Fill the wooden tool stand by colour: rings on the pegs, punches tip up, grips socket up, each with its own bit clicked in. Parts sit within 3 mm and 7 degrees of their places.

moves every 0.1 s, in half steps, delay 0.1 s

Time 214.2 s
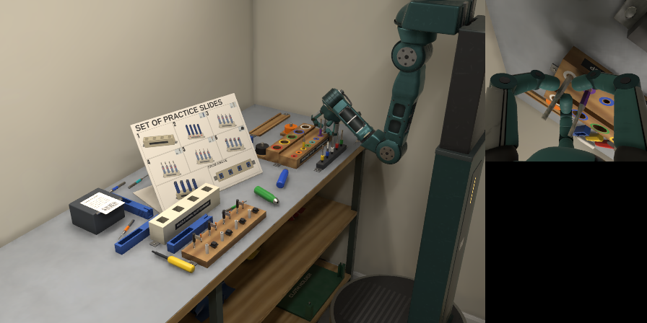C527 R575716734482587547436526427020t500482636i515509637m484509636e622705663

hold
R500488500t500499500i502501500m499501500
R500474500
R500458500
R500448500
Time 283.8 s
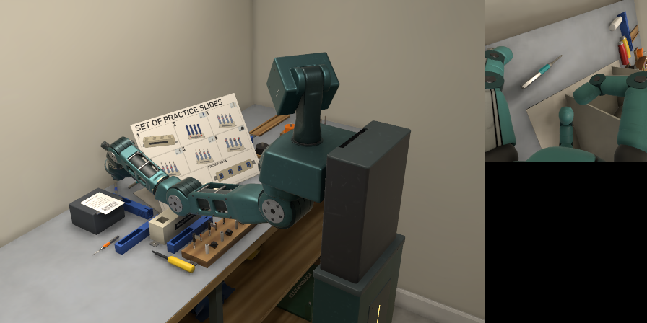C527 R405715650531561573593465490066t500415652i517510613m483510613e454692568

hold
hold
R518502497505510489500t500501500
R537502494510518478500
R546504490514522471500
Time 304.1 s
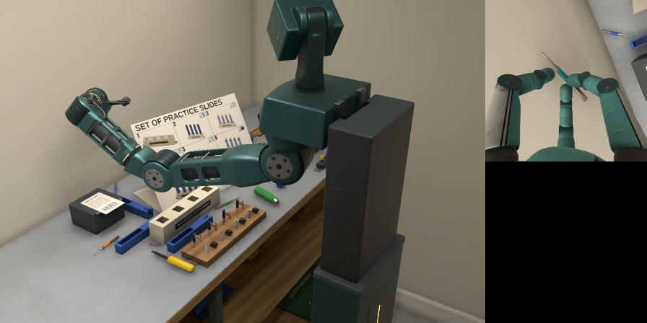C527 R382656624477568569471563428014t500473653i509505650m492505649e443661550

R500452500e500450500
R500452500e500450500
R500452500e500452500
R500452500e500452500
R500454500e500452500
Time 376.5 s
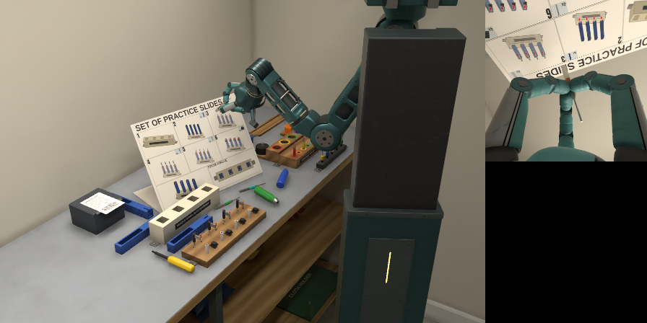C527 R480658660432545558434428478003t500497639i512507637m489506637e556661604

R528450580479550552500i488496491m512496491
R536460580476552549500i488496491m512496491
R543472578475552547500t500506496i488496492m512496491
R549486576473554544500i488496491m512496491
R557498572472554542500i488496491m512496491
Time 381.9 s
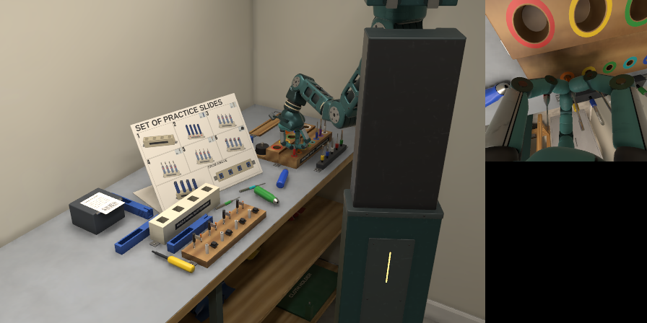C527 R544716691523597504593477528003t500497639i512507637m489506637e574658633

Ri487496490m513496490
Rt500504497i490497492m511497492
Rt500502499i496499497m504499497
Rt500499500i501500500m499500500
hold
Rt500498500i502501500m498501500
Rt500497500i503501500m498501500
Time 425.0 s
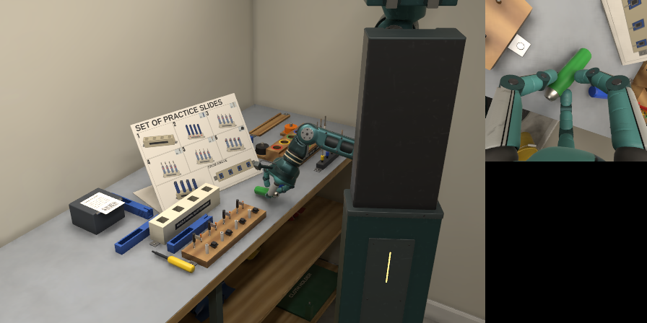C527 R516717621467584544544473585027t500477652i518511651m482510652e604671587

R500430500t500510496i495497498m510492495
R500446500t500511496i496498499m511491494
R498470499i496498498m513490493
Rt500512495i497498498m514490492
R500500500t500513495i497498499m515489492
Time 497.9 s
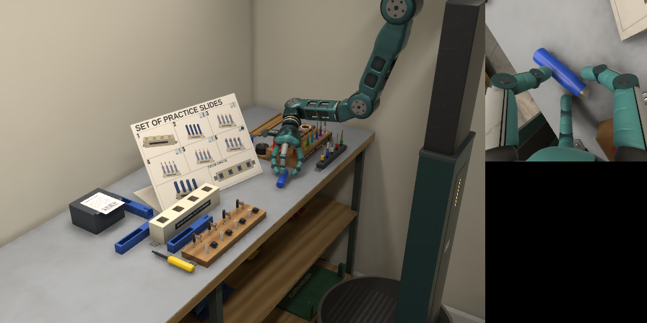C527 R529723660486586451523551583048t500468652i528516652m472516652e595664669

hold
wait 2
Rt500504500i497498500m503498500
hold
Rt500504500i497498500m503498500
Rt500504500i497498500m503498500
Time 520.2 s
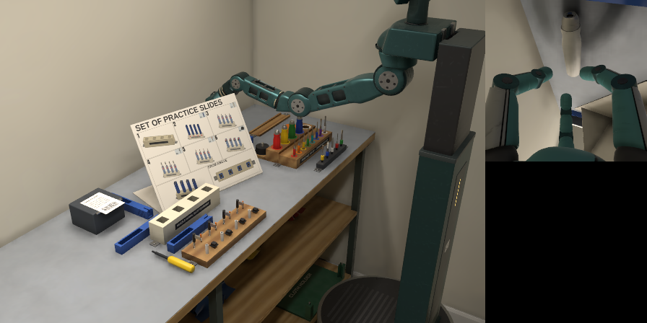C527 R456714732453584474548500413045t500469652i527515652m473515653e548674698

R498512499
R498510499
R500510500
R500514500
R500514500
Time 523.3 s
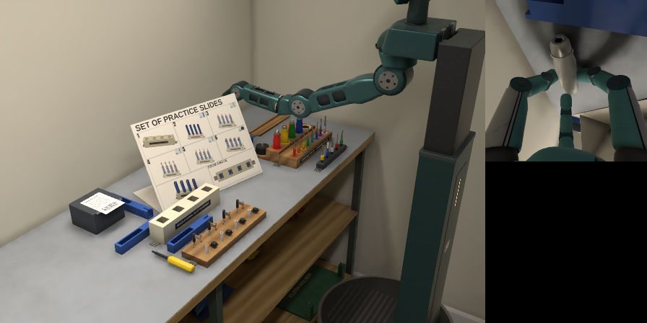C527 R456722732453584474548500413034t500480656i521512652m473516653e548675697

R500458500
R500462500
R500476500
hold
R500500500
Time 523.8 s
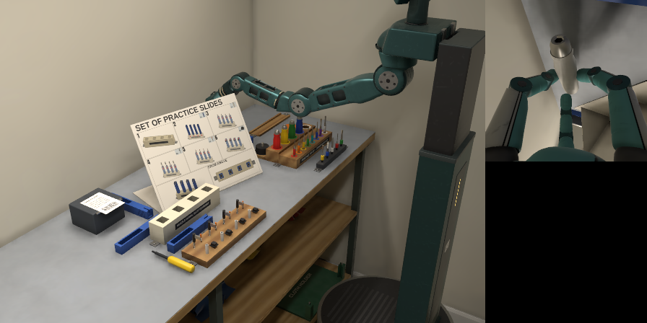C527 R456713732452584474549501413034t500480656i522512652m473516653e548674698

hold
hold
R500494500
R500486500e500486500
R500474500e500474500
R500464500e501462498
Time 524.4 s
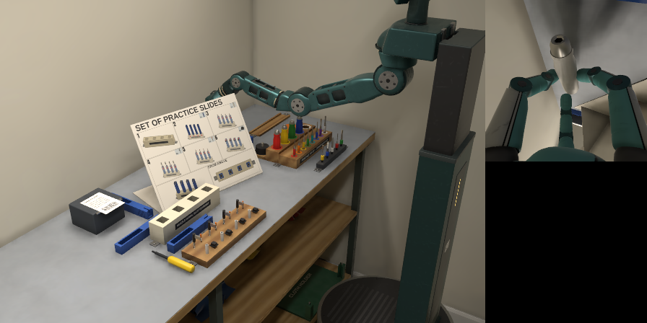C527 R456712732453584474549500413034t500480656i522512652m473516653e548673698

R502458499e500458500
R501448498e500452500
R500442500e498450499
R500444500e498452499
R500452500e500454500
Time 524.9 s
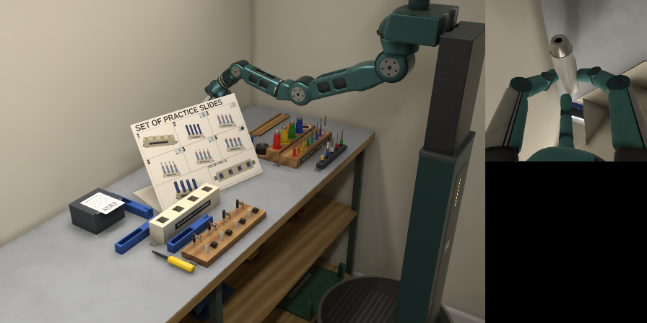C527 R456700732453584474549500413034t500480656i522512652m473516653e548661698

R500458500e500456500
R500456500e500456500
R500456500e500456500
R500454500e500456500
R500458500e500458500
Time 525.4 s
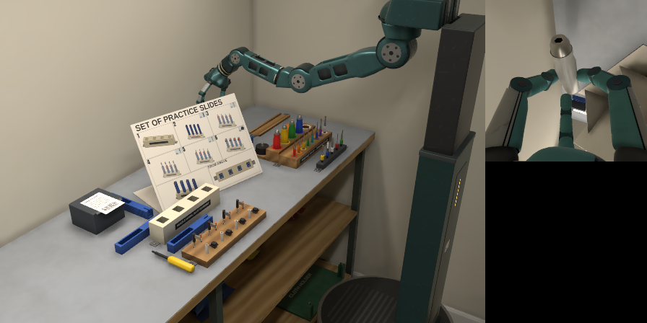C527 R456688732452584474549501413034t500480656i522512652m473516653e548650698

R500458500e500458500
R502458501e500458500
R502454501e500456500
R500454500e500456500
R500458500e498458499
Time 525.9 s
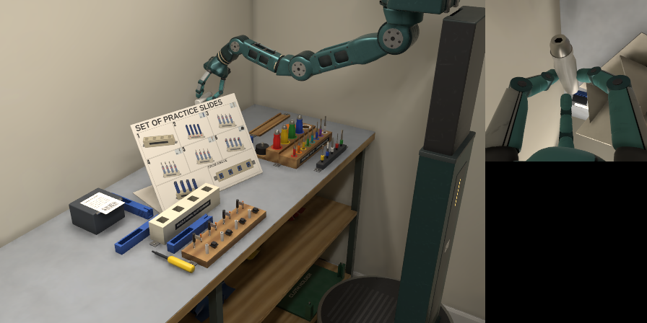C527 R456677732453584474549500413034t500480656i522512652m473516653e548639698

R500462500e500460500
R500462500e501460498
R500458500e500458500
R501456498e500458500
R501456498e500456500
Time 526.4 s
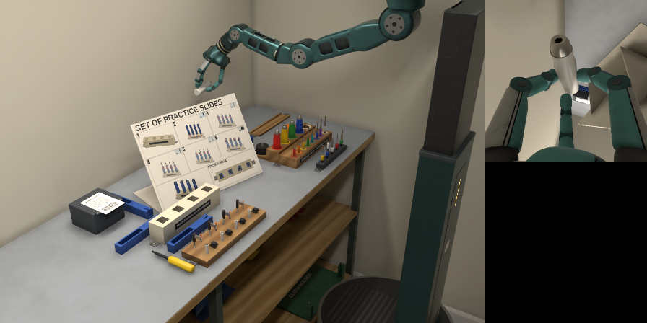C527 R456667732452584474549500413034t500480656i522512652m473516653e548628698

R500454500e500454500
R500458500e500456500
R500464500e500458500
R502476501e501468498
R502486501e501482498
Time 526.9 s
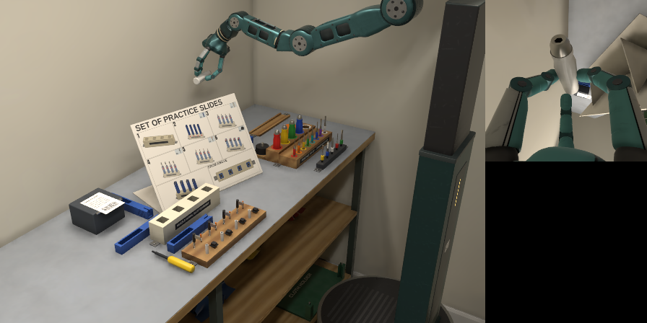C527 R456656732452584474549501413034t500480656i522512652m473516653e548617698

hold
hold
hold
R519512514495512495500
R540528528488526490500
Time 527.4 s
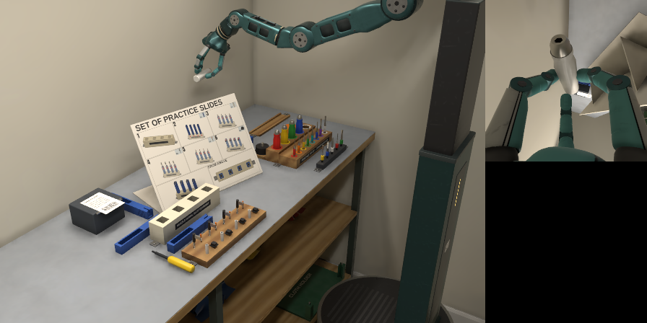C527 R456655732453584474549500413034t500480656i522512652m473516653e548615698

R563548542483540487500
R573556551481548486500
R581562554481552486500
R581562554483554487500
R582564550487556488500
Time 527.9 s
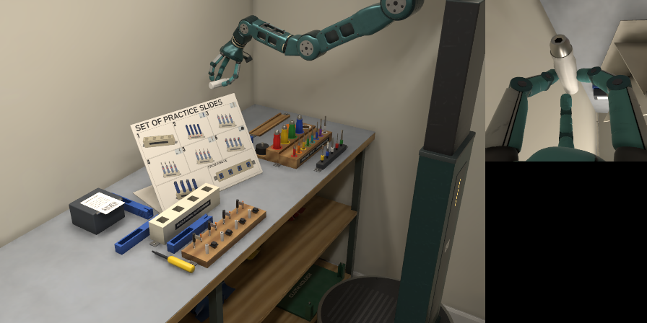C527 R474668744453585479511482402034t500480656i522512652m473516653e555623700

R584560550489556489500
R586560549491556489500
R586556549494554492500
R589556545498554493500
R590554544500554492500
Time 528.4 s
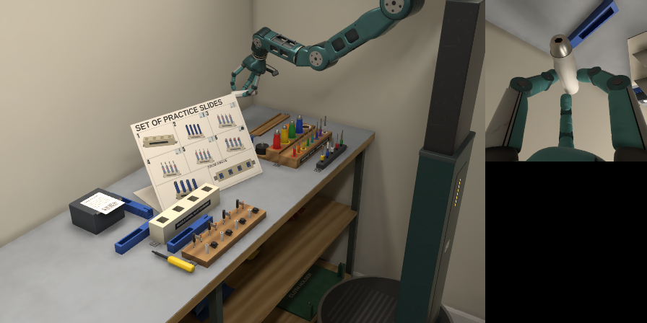C527 R495684757453588495462475411034t500480656i522512652m473516653e564632701

R593552540500554492500
R593548538502554492500
R596546535506552493500
R597546533508550494500
R602544530508550492500
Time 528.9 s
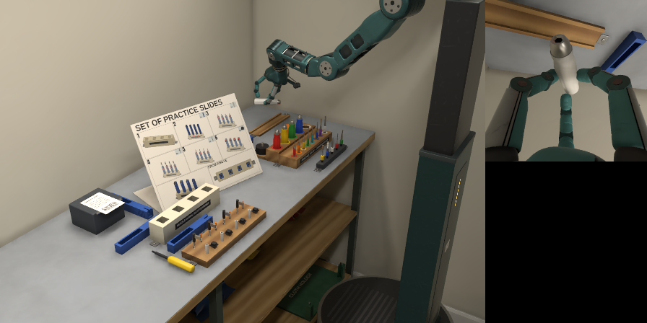C527 R520697768461590518424480438034t500480656i522512652m473516653e574641699

R603540526510550493500
R604538523513548491500
R605538519515546492500
R606534515515544490500
R607532511518542488500
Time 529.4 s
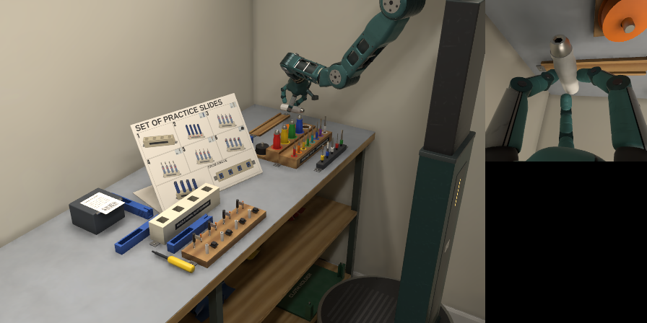C527 R547707775480589541404490474034t500480656i522512652m473516653e582648696

R607532505518540488500
R599536501516536488500
R563540499509522490500
R523544498
R502538501500502500500
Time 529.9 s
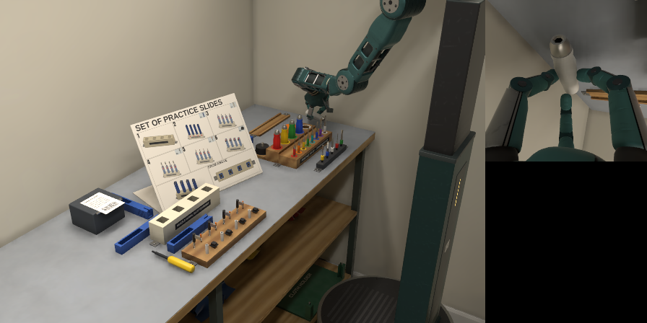C527 R570716776501584554400501501034t500480656i522512652m473516653e589652693

R498530499
R498518499500500500500
R500512500
hold
hold
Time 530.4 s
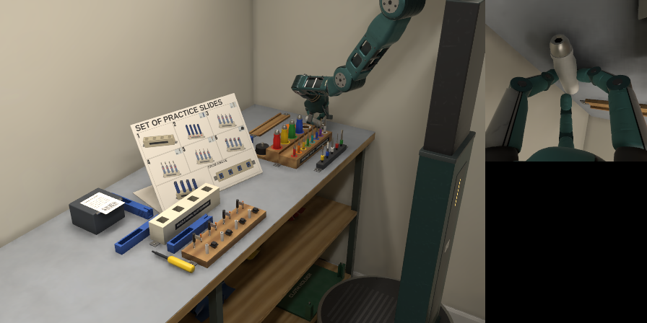C527 R570723776501584554400501501034t500480656i522512652m473516653e587650695

hold
Rt500495499i505503500
Ri504502499
Rt500495499i504502499
Rt500495498i504502500
Rt500495499i502501501
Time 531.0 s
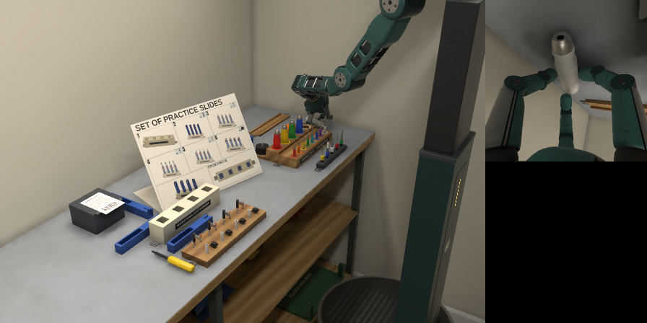C527 R570722776501584554400501501040t500476655i525515651m473516653e587650695

Rt500493499
Rt500495500
Rt500498499
hold
hold
hold
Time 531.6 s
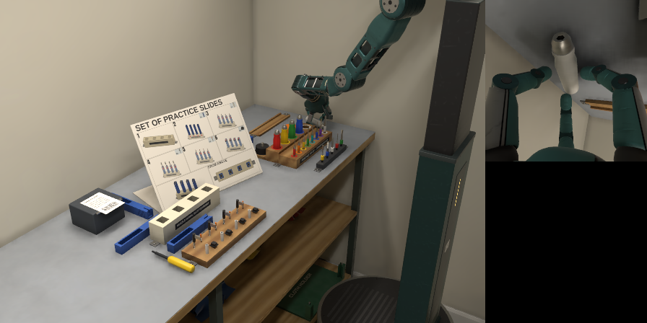C527 R570723776501584554400501501046t500468652i527516652m473516653e587650695

R500482500t500499500i501501500m499501500
R500462500501504502500
R505444505505520518500
R509436511511538534500
R512442508511550544500
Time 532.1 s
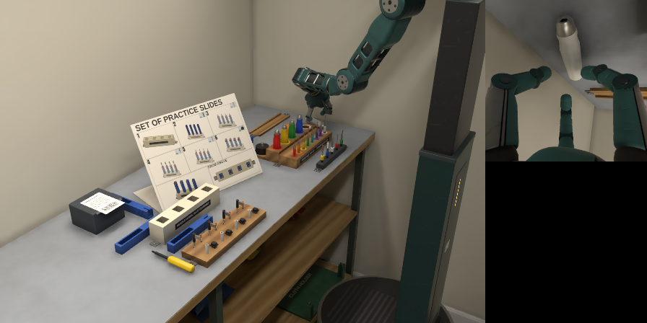C527 R570714777499583556401492510048t500467652i528516652m472516653e589652693

R514454502506554545500
R513464497499554548500
R512470495495552548500
R510474493490552549500
R509480490489550549500
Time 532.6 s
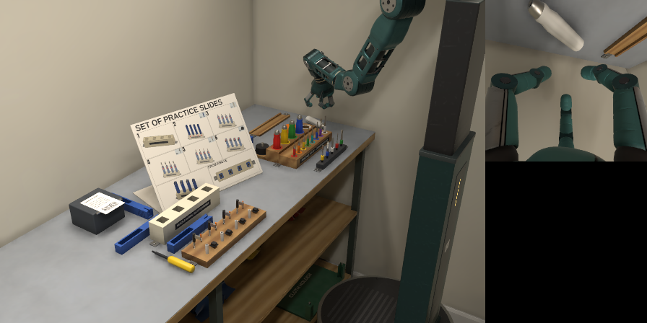C527 R573704777494580560423458548048t500467652i528516652m472516653e595654693

R507484490487550548500
R505490489484548550500
R503496488482548549500
R501502490482548551500
R499508489482548551500
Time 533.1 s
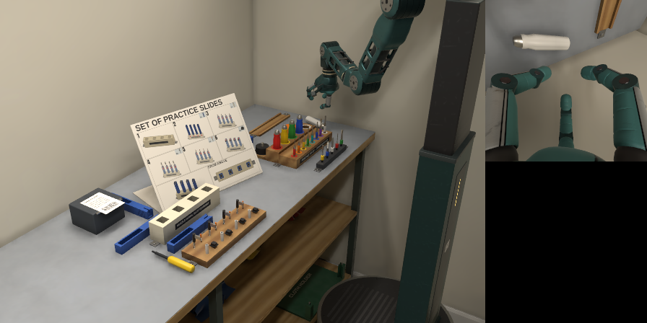C527 R574701774483582554481444580048t500467652i528516652m472516653e601654695

R499514489480548549500
R499522487477548546500
R501530488474548543500
R501538488476542535500
R501540490480532526500
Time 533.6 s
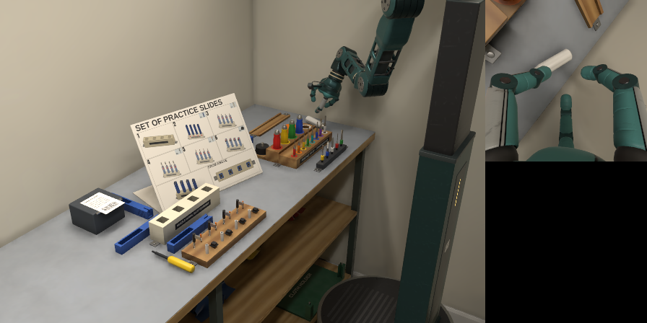C527 R574706771472583548537464585048t500467652i528516652m472516653e608656693

R500526494490516514500
hold
R500500500500500500500
hold
R500502500
R500520500
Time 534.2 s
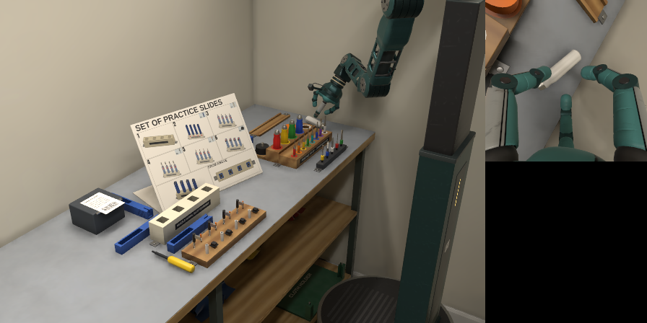C527 R574711769470584545549473583048t500467652i528516652m472516653e609656693

R502538499
R502546499
R500544500
R500538500
R500528500
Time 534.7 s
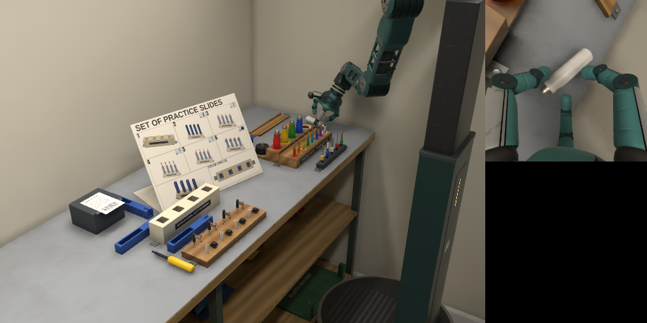C527 R574720769469584545549473583048t500467652i528516652m472516653e610656693

R500518500
R500510500
hold
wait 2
Rt500505500i496498500m505497500
hold
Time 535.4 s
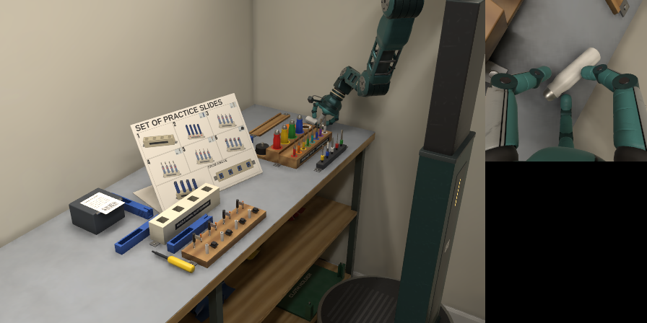C527 R574724770470584545549473583048t500467652i528516652m472516653e609655694

Rt500505500i496498500
Rt500505500i496498500m505497500
Rt500505500i496498500m505497500
Rt500505500i499499500m505497500
Rt500505500i500500499m505497500
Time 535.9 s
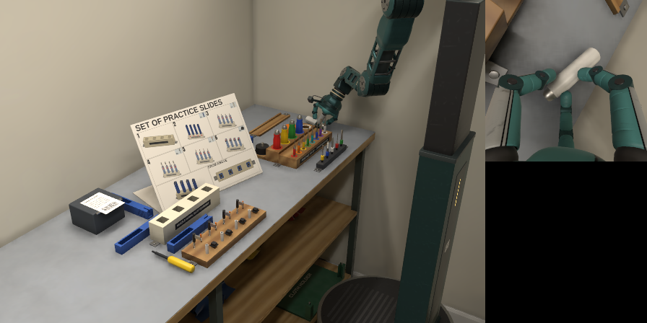C527 R574724770469584545549473583034t500476652i524514653m479512653e609655694

Rt500503499i495497498m504498498
Rt500506497i490494496m508495495
Rt500507497m509495495
Rt500505498i493496498m507496497
Ri495497499
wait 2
R500492500
R500480500m507495497
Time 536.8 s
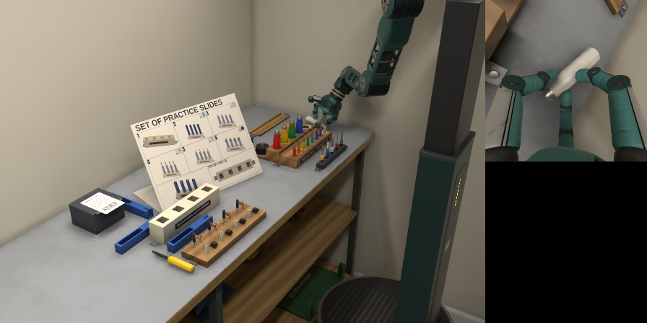C527 R574723769469583546549473583029t500477653i521512652m481511652e609656694

R500462500m507495497
R498446499t500506497i496498498m507495496
R498428499i498499499m506495497
R500420500i498499499m507495497
R500430500t500508497i497498499m508494496
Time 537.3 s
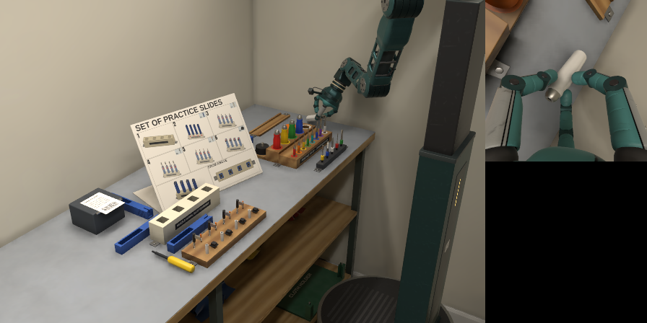C527 R574713769470584545549473583024t500477652i515509650m481511652e610656692

R499446502t500509497i496497498m510493495
R499470502t500510496i495497497m512492494
R499488502t500511495i495497497m514491493
Rt500512495i495497498m515490492
Rt500513494i496497498m516489491
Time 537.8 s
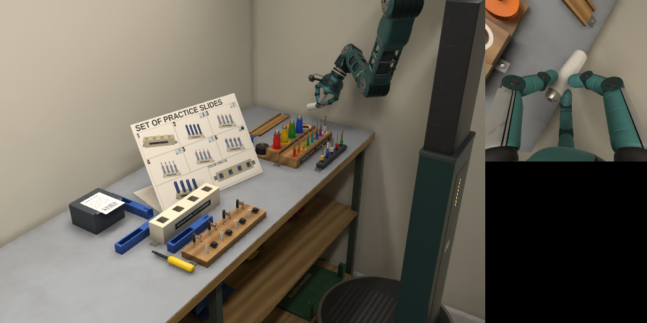C527 R574701769470584545549473583020t500478652i510506647m482511652e610656693

R500498500500502500500m516489492
R500480500494510500500m516489492
R498462499487522503500
R497456497476536506500
R494464492465548507500m516489491
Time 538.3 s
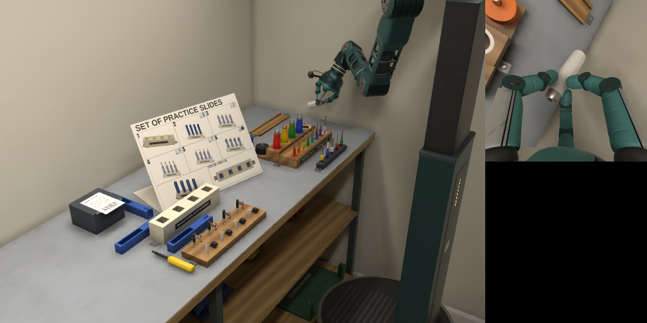C527 R574697769472586544555477580018t500478652i508505646m482510652e609656694

R491474487458552509500m516489491
R487484480456552509500m516489491
R485494473454550510500m516489491
R482498468452548509500t500513495m516489491
R479502465450546509500m516489492
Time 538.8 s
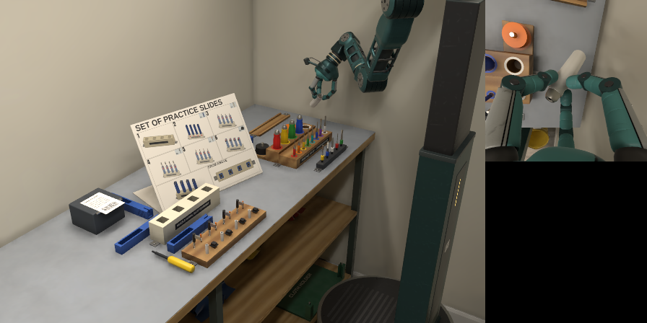C527 R572692765481596521585506552018t500478652i508505646m482510652e608653698

R475504462448544508500m516489492
R471504461448542508500m516489491
R470506458446540508500m516489491
R470508458444538507500m516489491
R471508461446536508500m516489491
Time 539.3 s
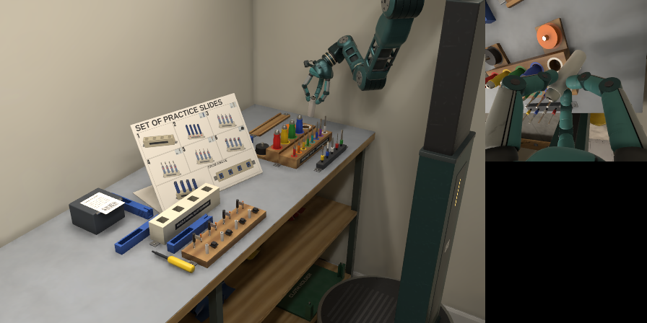C527 R565693754475596484596527508018t500478652i508505646m482510653e607652700

R476510466453530506500m516489491
R482512474464522502500m515489491
R489508487481512501500t500511495i500499500m513490493
R497504495494504500500t500509496i502501501m511492494
R501502498m510491494
